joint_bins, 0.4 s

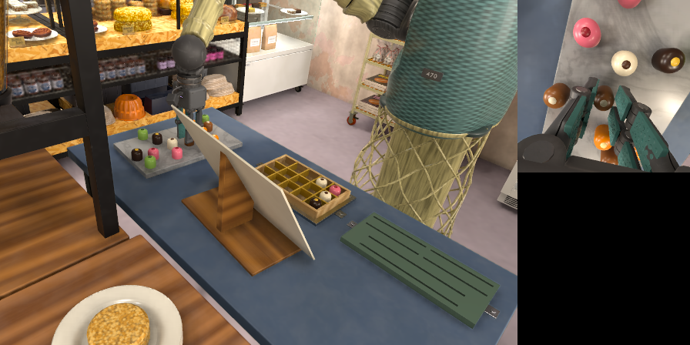R joints 125 51 28 95 -67 -57 33, 757 -465 52, 0 0 -100, -13 -99 0, 25. Torso joints 659. Camera 1456 272 586, -69 -48 -54, -61 78 10

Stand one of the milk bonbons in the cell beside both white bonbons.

136 130 130 130 129 119 128 49 127
